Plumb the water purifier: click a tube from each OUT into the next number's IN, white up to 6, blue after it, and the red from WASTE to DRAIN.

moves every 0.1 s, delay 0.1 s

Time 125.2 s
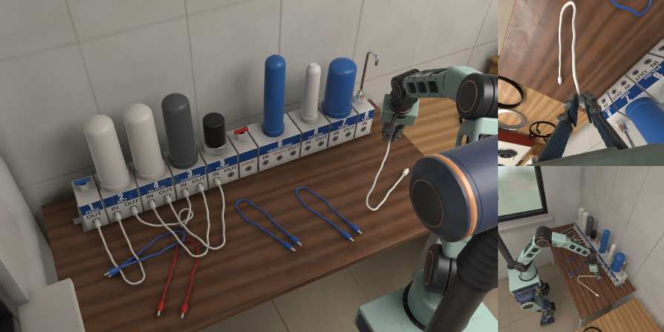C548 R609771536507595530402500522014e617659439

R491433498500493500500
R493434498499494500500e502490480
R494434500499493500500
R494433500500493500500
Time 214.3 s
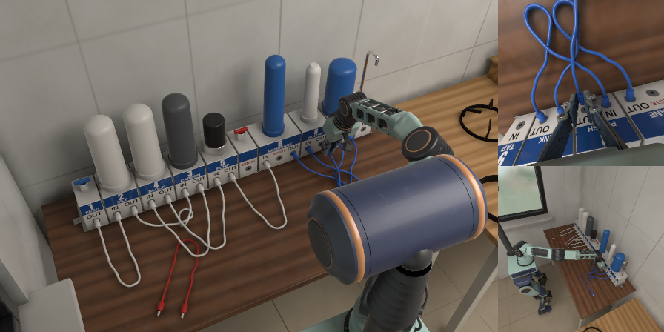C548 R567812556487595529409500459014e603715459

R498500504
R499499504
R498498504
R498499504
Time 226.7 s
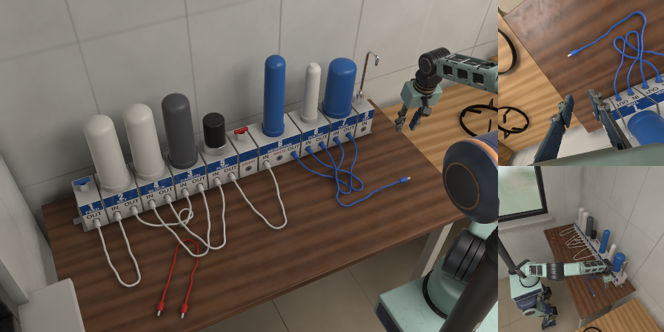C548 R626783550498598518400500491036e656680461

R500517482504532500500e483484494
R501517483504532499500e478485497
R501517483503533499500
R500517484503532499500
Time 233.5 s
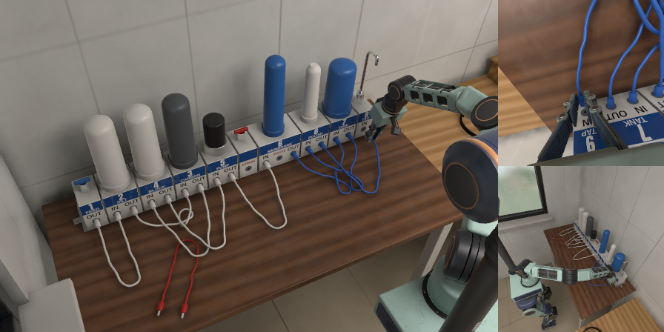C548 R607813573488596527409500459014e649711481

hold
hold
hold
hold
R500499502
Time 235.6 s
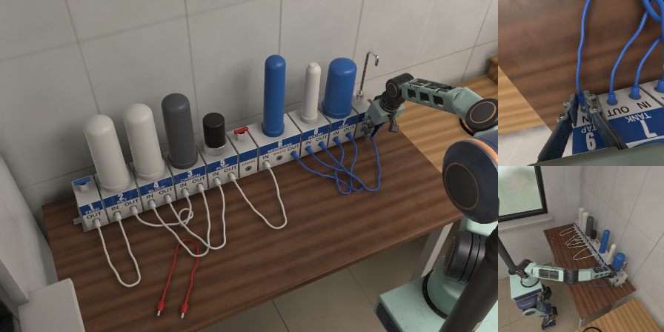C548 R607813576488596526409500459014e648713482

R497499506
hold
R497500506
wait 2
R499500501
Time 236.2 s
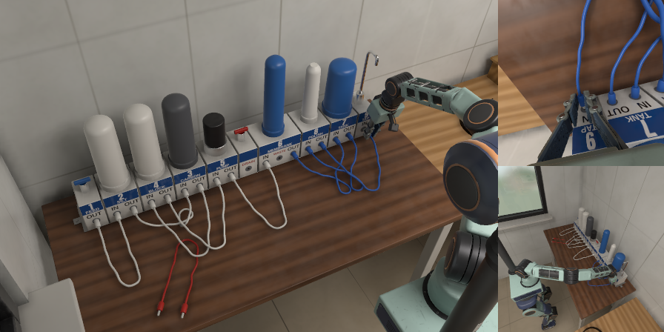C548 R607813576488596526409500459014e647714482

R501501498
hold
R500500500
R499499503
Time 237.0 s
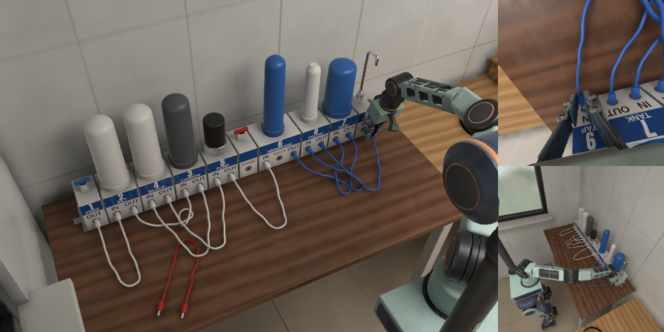C548 R607813576488596526409500459014e647714482

R497500506
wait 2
R499499502
R501499497
R502499495
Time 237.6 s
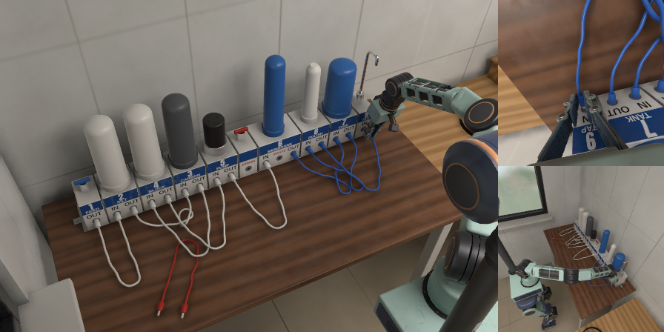C548 R607812575488595527409500459014e648712482

R503500494
R502501496
R501501498
hold
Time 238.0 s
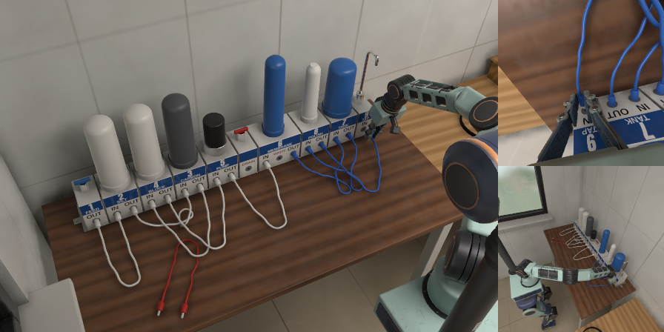C548 R608812574488595527409500459014e649711481

hold
R498501502
R497501504
R497501504
R498500503
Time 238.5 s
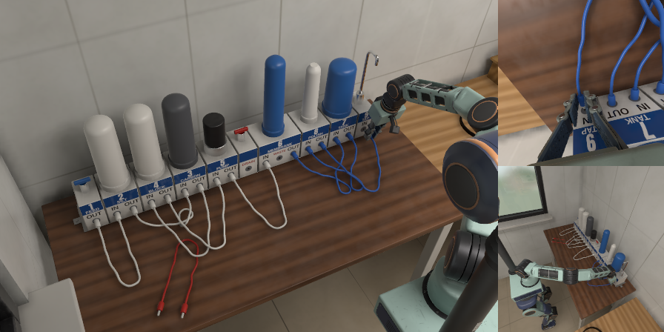C548 R607813575488596527409500459014e648712481

R498498503
R498498504
R498499505
R498500505
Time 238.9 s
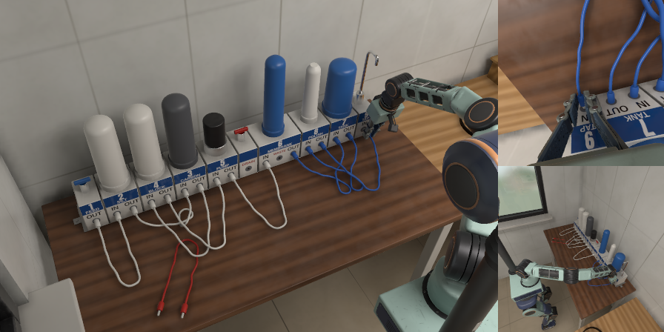C548 R606812576488596527409500459014e647713482

hold
hold
hold
hold
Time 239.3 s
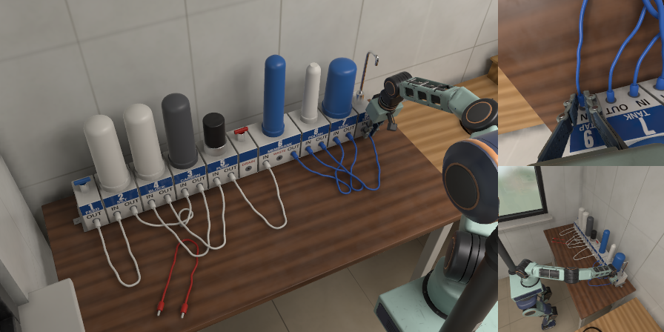C548 R606812577488596527409500459014e646714482

R498499505501500500500
R497497508502500501500
R496497510
R495496512503500501500
R494495514504500501500
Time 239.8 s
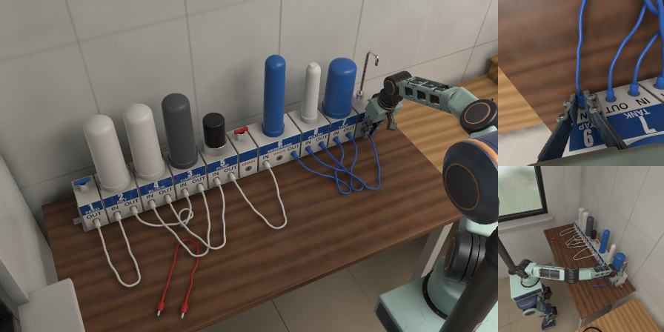C548 R605812578488596526409499459014e645715483

R494495514505500501500
Re502503500
R495495512
R497496508503500502500
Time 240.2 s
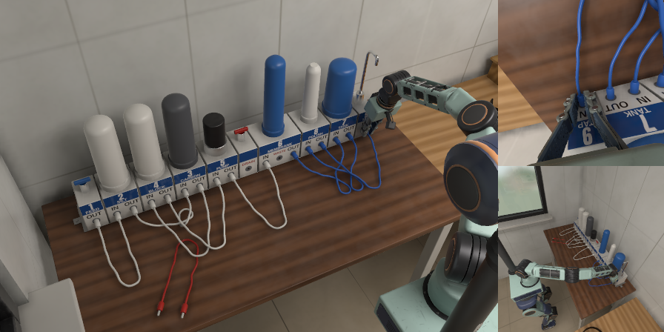C548 R605812579488596527409500459014e645717483

R499497503502500501500
R500498501
R500498499
R500498499501500500500
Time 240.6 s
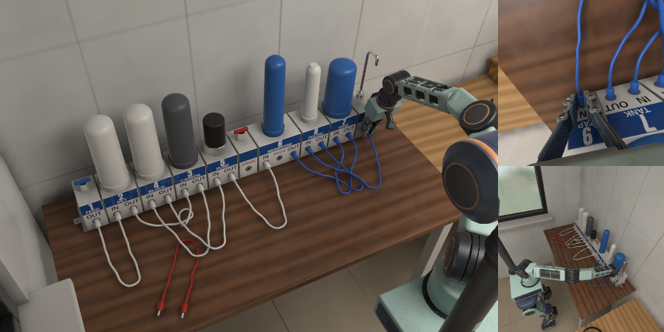C548 R605812579488595527409500459014e646715483

hold
hold
R500499501
R499499502499500500522
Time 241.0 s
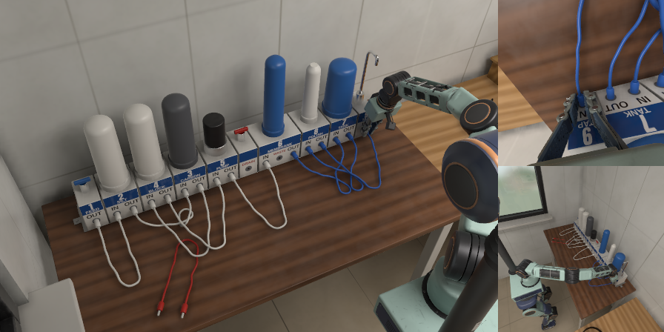C548 R605812579488595528409500459014e646715483

hold
hold
hold
R500499499
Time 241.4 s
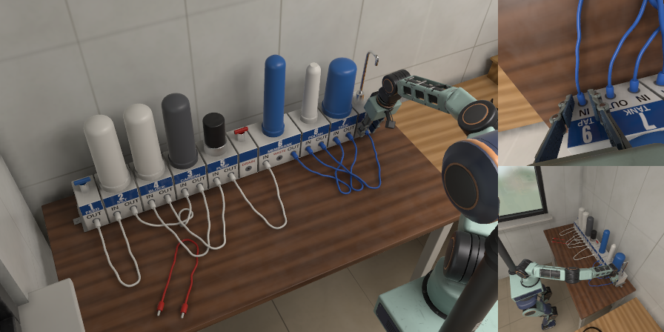C548 R604812579488596527409500459037e645716483

R500490493
R497480486501500500500
R487474474501499501500
R475473464500497501500
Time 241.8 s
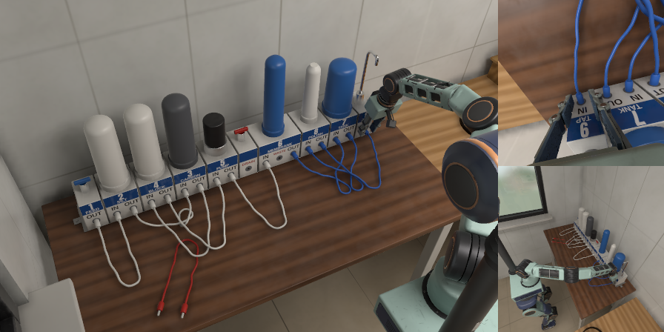C548 R603806575488595528409500459037e648706480

R467475459500492500500e503465485
R464479458499487500500e502473487
R461482457499483500500e501480489
R461485457499479500500e502486491
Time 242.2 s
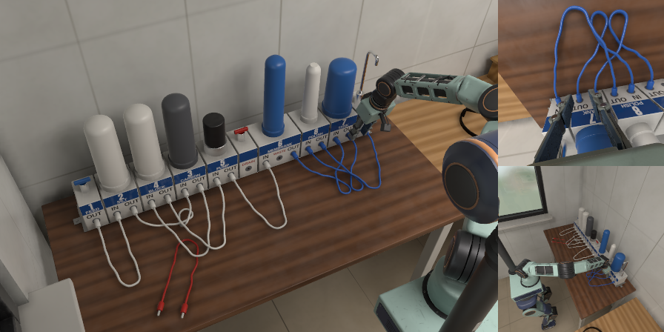C548 R588796557483595526416500446037e648693473

R459488456499475500500e502491494
R460492457499475500500e500496498
R460496456499475500500e498499500
R459499456499475500500e496502503
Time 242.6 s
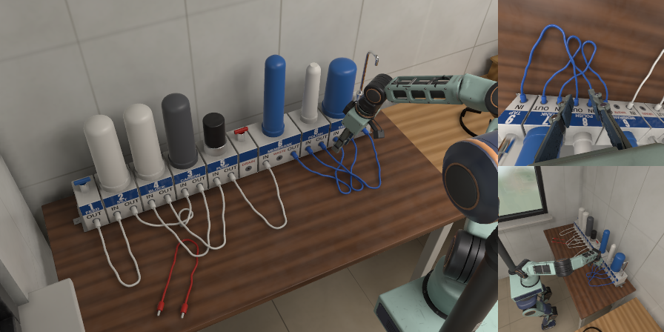C548 R570791538476595519440501420037e648689471

R459500456499475500500e493505505
R459500456499475500500e490506507
R460500456499476501500e488507508
R459500456499475501500e484508509
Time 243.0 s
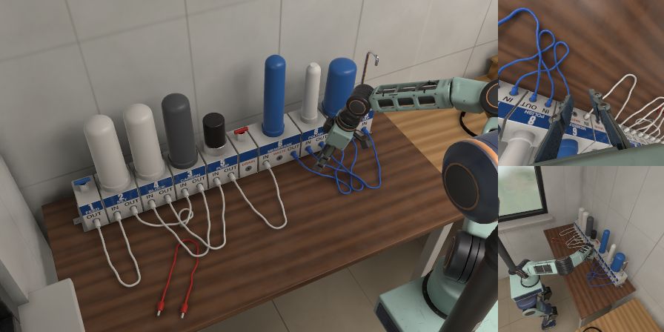C548 R552791518471595508475501403037e643691474

R459501456500475500500e480510510
R459500456500476500500e476511511
R458500456499476500500e473512511
R458500456499475500500e469513510
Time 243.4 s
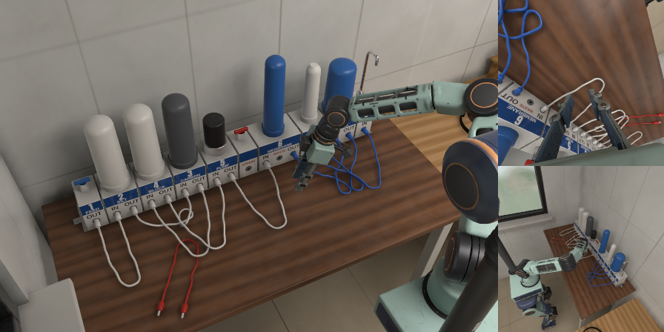C548 R534791499470595497512500401037e633695479

R458500457500475501500e466514509
R458500455500475501500e462514507
R459500457500476500500e459514505
R458500455500476500500e455515502
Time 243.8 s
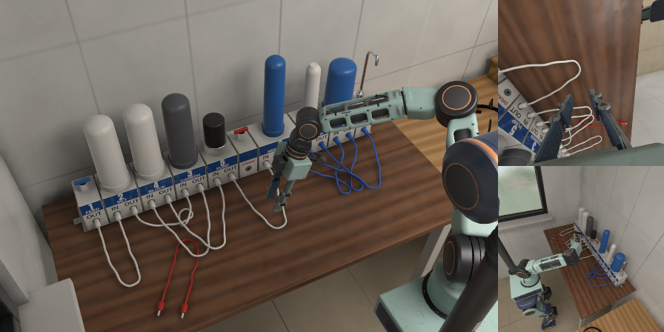C548 R515791480473595485549500413037e615701482

R458500456499476500500e452516499
R459500456499476500500e451516495
R458502456500476501500e448518491
R457505455500475501500
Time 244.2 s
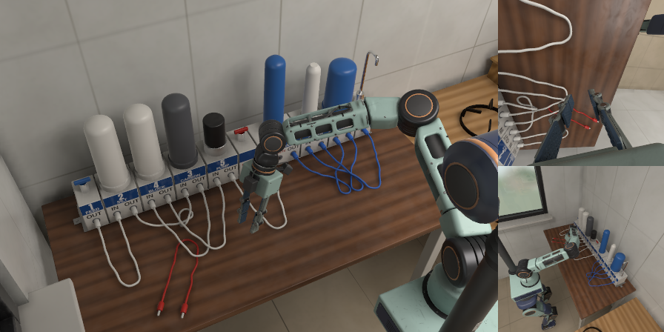C548 R496791460481595476578499437037e593709480

R459508457500476501500
R459511456500476501500
R458514455501478501500e444523469
R459516456501481501500e446523464
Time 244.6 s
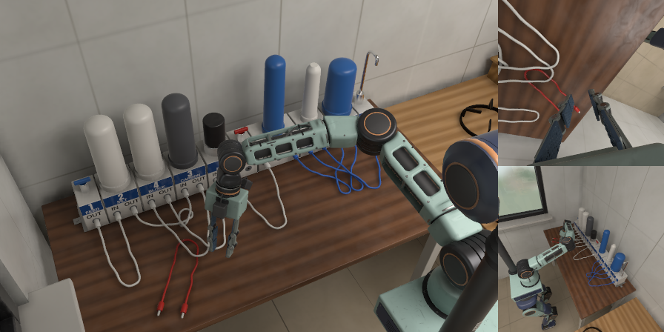C548 R478795441491595470595499470037e567718469

R463516460500486501500e454520463
R467515465500491501500e463518464
R473514471500495501500e473515469
R478514477e479512474
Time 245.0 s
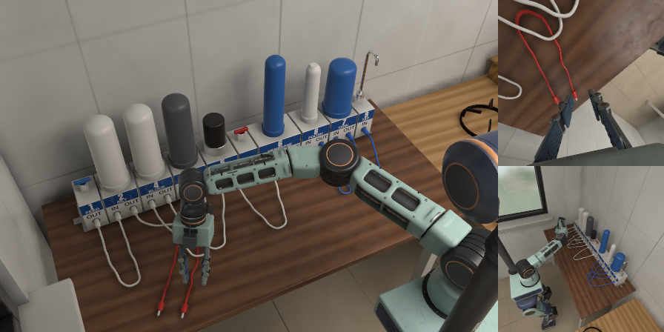C548 R462802424497595469599499489037e549727453

R486512487501500501500e488509484
R494510494
R498506498
hold
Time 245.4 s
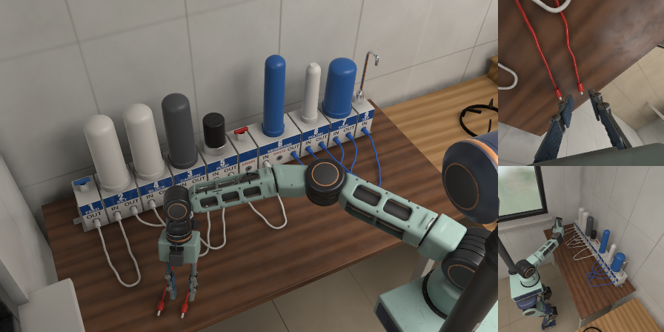C548 R457807419497595469600500490037e546730448

hold
hold
R500507500500501500500
R499515499500502500500
